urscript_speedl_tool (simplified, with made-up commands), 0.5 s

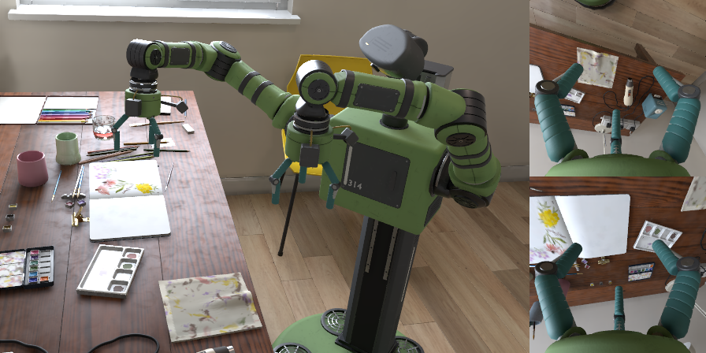R -249 664 1294, -2 98 -17, 72 -11 -69, 102. L 113 574 968, 0 100 0, 84 0 -54, 102. Camera 874, 4 48 88, 100 -7 0

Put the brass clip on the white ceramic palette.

right: speedl(in_tool([-0.021, -0.154, 0.122, -0.13, -0.09, 0.23]), a=5)
right: rq_move(0)
left: speedl(in_tool([0.000, 0.000, 0.000, 0.00, 0.00, 0.00]), a=5)
left: rq_move(0)
